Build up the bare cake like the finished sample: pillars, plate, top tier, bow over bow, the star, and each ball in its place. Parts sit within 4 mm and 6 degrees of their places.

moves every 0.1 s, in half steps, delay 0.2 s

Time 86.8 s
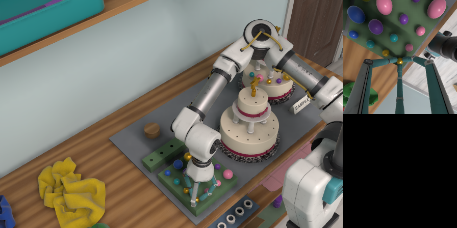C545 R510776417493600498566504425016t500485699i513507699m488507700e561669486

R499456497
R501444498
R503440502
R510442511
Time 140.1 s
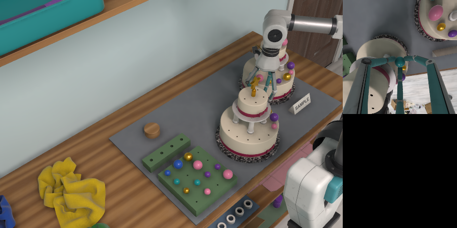C545 R577754514496600495600504494028t500480699i517510700m482511698e668688511

hold
R499498497
R499488497
R499482497
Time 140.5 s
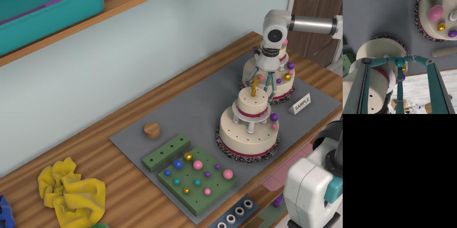C545 R577754514496600494600504494028t500480699i517510700m482511698e668688511

R500476496t500504499i494499498m505497499
R500480496
R500486496
hold
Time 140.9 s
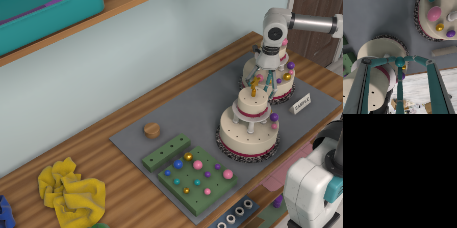C545 R577751514496600494600504494028t500480699i517511700m482511699e668687511

hold
hold
R493494507
R486492519e486490503
R475490541
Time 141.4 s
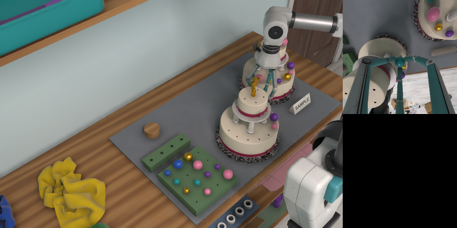C545 R577751514496600494600504494028t500480699i516511700m482511699e668687511

R464488558
R451488576i495497499
R444490588
R440492590503498499500
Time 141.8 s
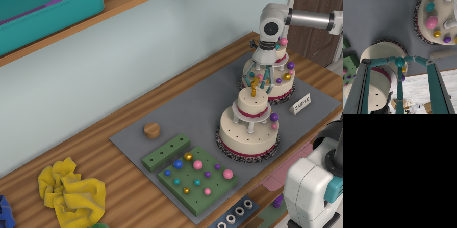C545 R573749521496600494600503494028t500480699i516511700m482511699e662685513

R445498581
R458506561e452496513
R470512541e470496507
R483510520e483500504
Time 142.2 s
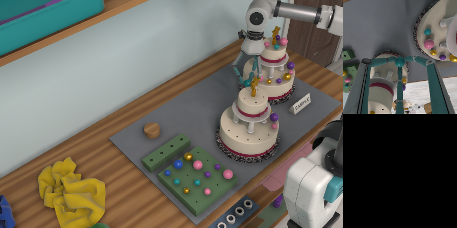C545 R564749535497600494600503495028t500480699i517511700m482511699e651683516

R492506509
hold
hold
hold
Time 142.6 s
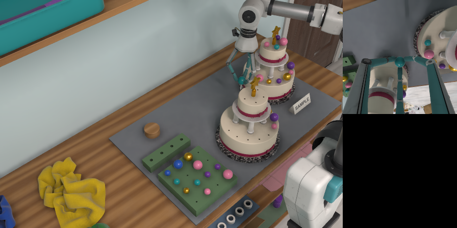C545 R561751539497600495600503495028t500480699i517511700m482511699e649683516

Ri495496498m507498499
R492496498500498500500
R481494500500490500500
R473494502500478500500
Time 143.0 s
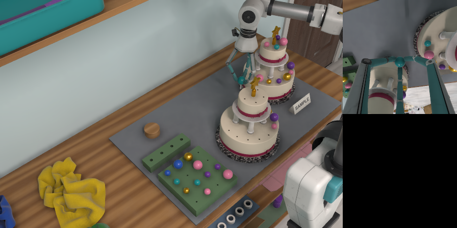C545 R561751539497600495600503495028t500480699i517510700m482512699e649683517

R472494504500464500500
R475496503500456500500
R478496501500450500500
R481496500502448501500t500503499i494498498m505496498
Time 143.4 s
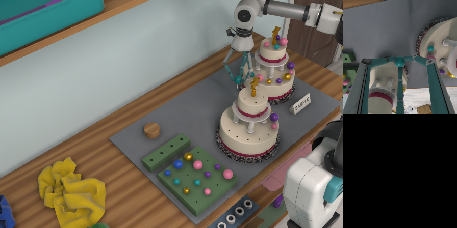C545 R557750540498600494599503511028t500480699i517510700m483512699e644683517

R481494500502448501500
R483494501502448501500
R484496500500448500500
R484496500500446500500e480498502
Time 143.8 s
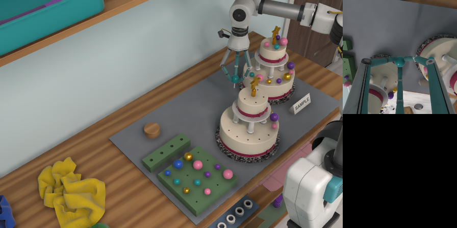C545 R554750541499600494592503539028t500480699i517510699m482511699e640683518

R484496500500446500500
R484496500500446500500
R486496501500448500500
R486498501500448500500
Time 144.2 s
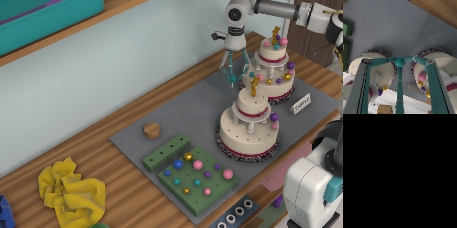C545 R552750541501600494577503564028t500480699i517510699m482511699e636682518

R487496499500448500500
R487496499500448500500
R488496500500448500500
R488498500500448500500
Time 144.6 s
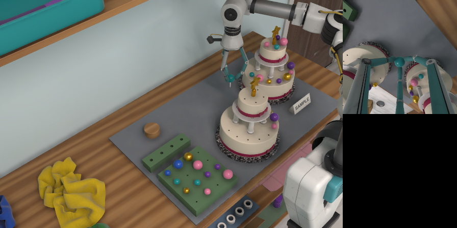C545 R550750542503600494555504583028t500480699i517510699m482511699e633683519

R489498498500446500500m506498499
R489500498502450501500
R487504499502456501500e486500501
R488504500500466500500
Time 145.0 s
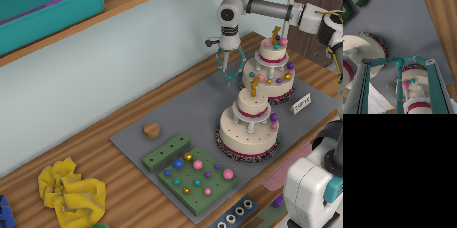C545 R548750542504600495529504596028t500480699i517510699m482511699e630683519

hold
hold
hold
hold
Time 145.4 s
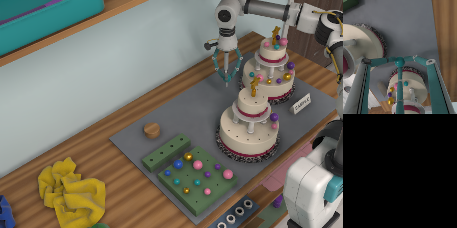C545 R547751543505600495514504599028t500480699i517510699m482511699e628683519

hold
R509498489
R521496480502502501500
R539496470502512501500
R552494461501522503500
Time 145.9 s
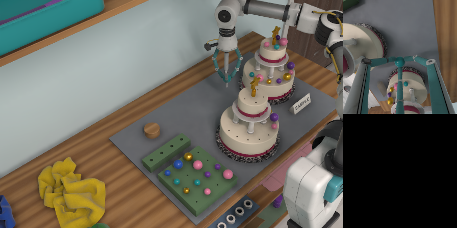C545 R548751542505600496514504599028t500480699i517510699m482511699e630683519

R556494459501534503500m507497498
R552494461500544504500
R545494464500550504500
R539494467500552504500
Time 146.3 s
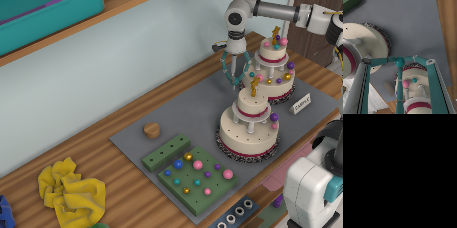C545 R556750536502600496529503596028t500480699i517510700m482511699e640684518

R536494468501552503500
R535496470501552503500e552500487
R534496471501552503500
R533496473502552504500
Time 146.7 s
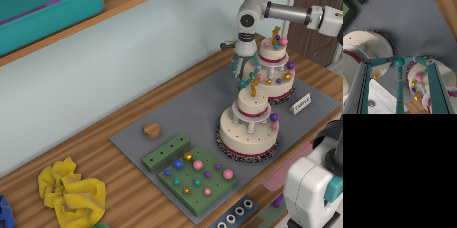C545 R562750532499600496555504583028t500480699i517510700m482511699e649685517

R533494473502552504500
R531496472502552504500
R531496472502552504500
R530496474503552502500
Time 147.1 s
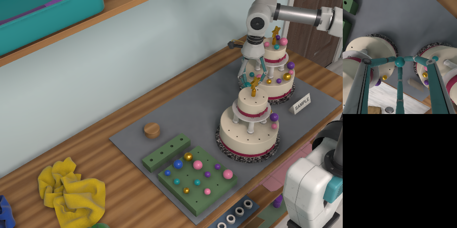C545 R567750528496600498577504564028t500480699i517510700m482511699e657685514

R529496476503552502500
R529498476503552502500m506496498
R526498476503552502500
R525498475503552502500
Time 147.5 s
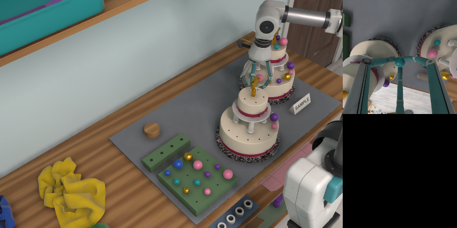C545 R571750525494600502592505540028t500480699i517510700m482511699e663686512

R523496474504552500500
R521496470504552500500e521498489
R517494464504552500500e521492489
R515494456504550500500e517496492
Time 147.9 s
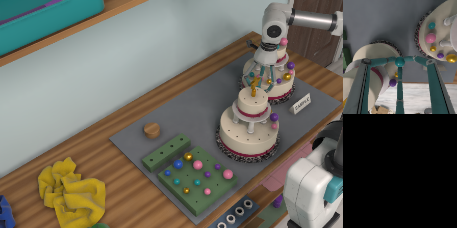C545 R575750521494600506599505512028t500480699i517510699m482511699e667687511

R509498454503538499500e512500496
R507504458503524499500e507502497
R502504471
hold
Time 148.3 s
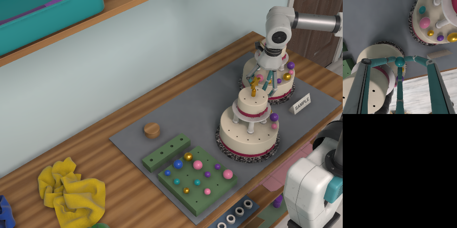C545 R577749515495600509599506489028t500480699i517510699m482511699e669686510

R501500491500502500500
hold
hold
hold
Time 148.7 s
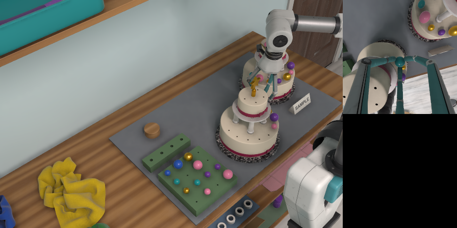C545 R578750513496599509599505487028t500480699i517510699m482511699e669685510

R498506496
R498514496
R498518496
R499516494
R500514496
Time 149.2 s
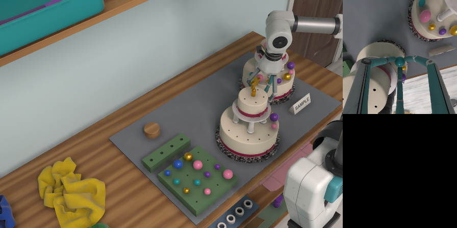C545 R577752513496599509599505487028t500480699i517510699m482511699e668686510

R500512496
hold
hold
hold
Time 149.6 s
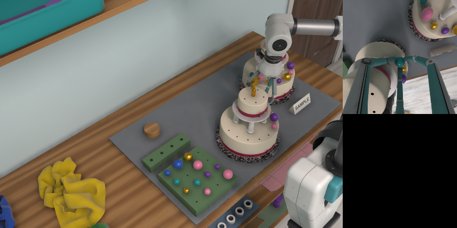C545 R577754513496599509599506487028t500480699i517510699m482511699e669687510

R500496500
R500488500i495497499m506498498
R500480500
R499476497
R500478496
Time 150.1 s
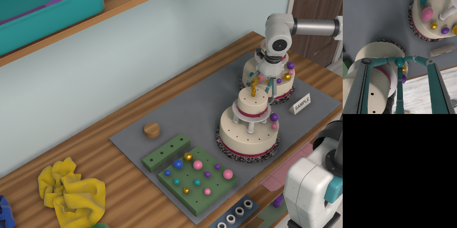C545 R577753513496599509599505487028t500480699i517510699m482511699e669686510

hold
hold
hold
hold
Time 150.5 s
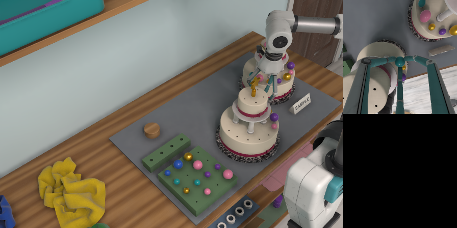C545 R578751513496599509599505487028t500480699i517510700m482511699e669686510

R498500499496500500500
R499502502489500498500
R498504503485498498500
R500504504485498498500
R499502502488498497500
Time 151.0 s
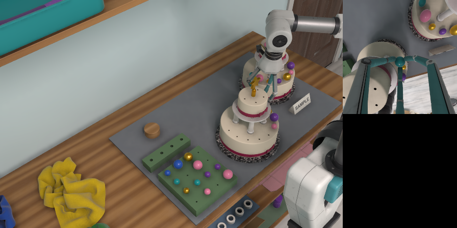C545 R577751513496600506599505487028t500480699i517510700m482511699e668686510

R500500500
Rm506496499
hold
hold
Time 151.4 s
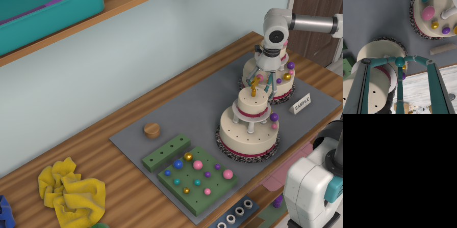C545 R577752514497600499599503488028t500480699i517510700m482511699e667687511

R502502497
R500504496
R500508496
R499510497
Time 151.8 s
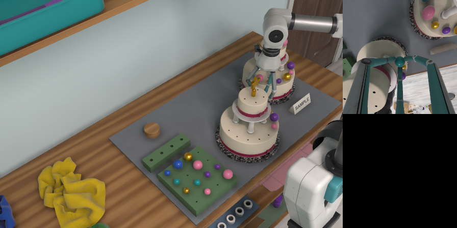C545 R578752514498600499599502488028t500480699i517510700m482511699e668687511

R499512497
R499510497
hold
R499502497
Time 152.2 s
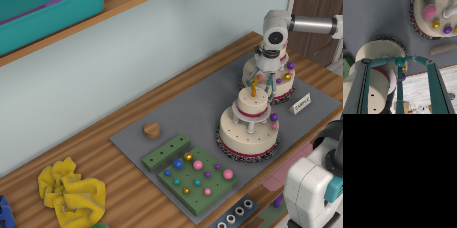C545 R578754514498600499599502488028t500480699i517510700m482511699e668688511

hold
hold
hold
R500512496
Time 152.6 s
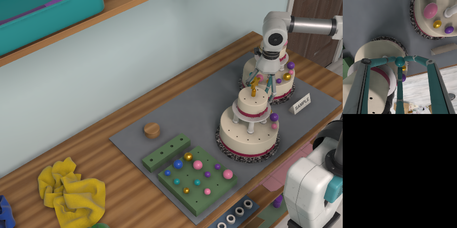C545 R578755514498600499599502488028t500480699i517510700m482511699e668688511

R500526496
R500534496
R499530497t500502499i496498499m504498498
R499520497t500501500i499499500m501499500
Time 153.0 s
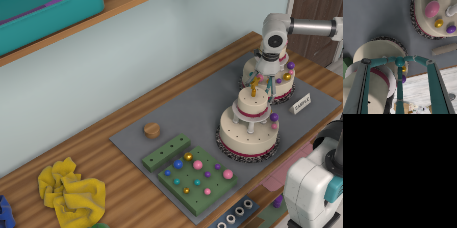C545 R578758513498600499599502488028t500480699i517510700m482511699e668689511

Rt500499500i501500500m499500500
Rt500499500i501501500m499501500
Rt500498500i502501500m499501500
Rt500497500i502502500m498501500
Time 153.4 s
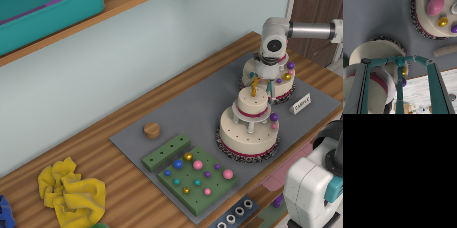C545 R578761513498600499599502488030t500479699i518510700m481511700e668690511

Ri502502500m498501500
Rt500498500i502502500m498501500
Ri502501500
hold
hold
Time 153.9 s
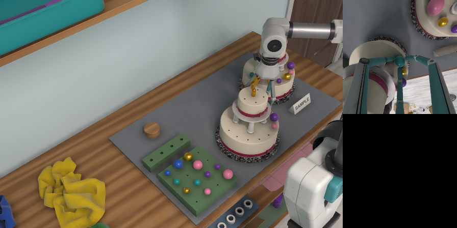C545 R578761513498600499599502488037t500475699i522513700m479513700e668690511

R499484497
R499472497
R498462499
R500460504e505488496
R499464521e499488497
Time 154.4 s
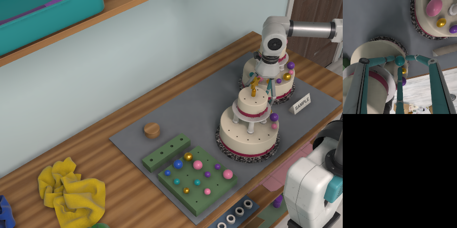C545 R578758514497600499599502488037t500475699i522513700m479513700e668689511

R497470540e501488498
R485474559498500499500
R470476568499498497500i498499499m501499500
R446478561i499499500
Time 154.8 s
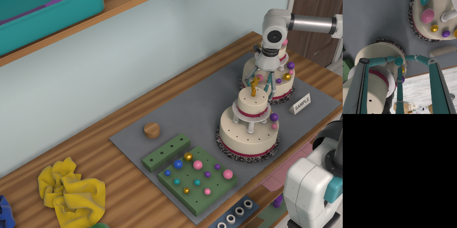C545 R577753519498600499599502488037t500475699i522513700m479513700e667687511

R423478542502496497500i499499500
R397478515502496497500t500504499i494496498m505497498
R379478487502496497500t500502500i499499500m501500500
R370482460500498496500t500503500i495497499m505497499e373470520
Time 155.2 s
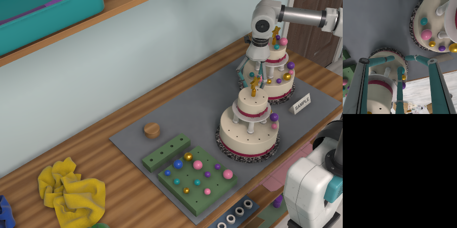C545 R567750527500600499599500489033t500476699i520511699m480511699e655683515

R370486437502498497500t500500501i502501501m498501501e375470513
R379494414502498497500e382472505
R391502398m498501501
R407512384501498498500
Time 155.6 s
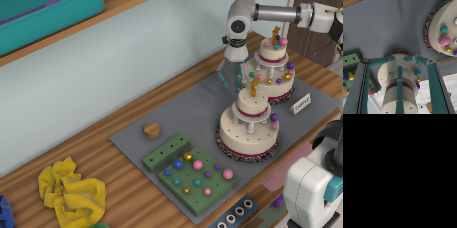C545 R547747520502600499600498491030t500478700i518510699m481511699e634678518

R420518374499498497500
R434522366499498497500
R442526361499498497500t500501500i499500500m501499500e412492486
R450528359
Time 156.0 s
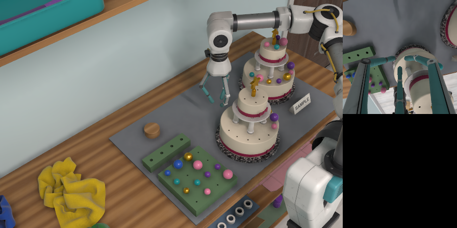C545 R533750501504600499600496492031t500478700i519511699m481511700e617676517

R456530358499498497500
R458530357
R461532357499498497500
R461532357
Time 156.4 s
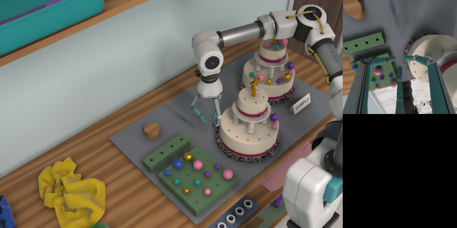C545 R525755479506600500600494493029t500479700i518511699m482510700e602675514

R461530357500498500500
R460530358500498500500e400500453
R461530361
R462528374
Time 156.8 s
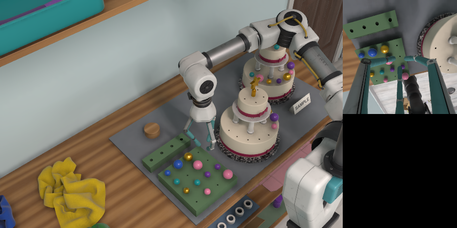C545 R518760457506600500600494494029t500479700i518511699m482510700e585675507

R466526390
R474522416
R481518439
R490512463
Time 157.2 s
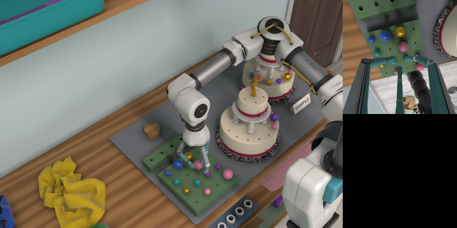C545 R513765439507600500600493494029t500479700i518511699m482510700e571675499

hold
hold
hold
hold
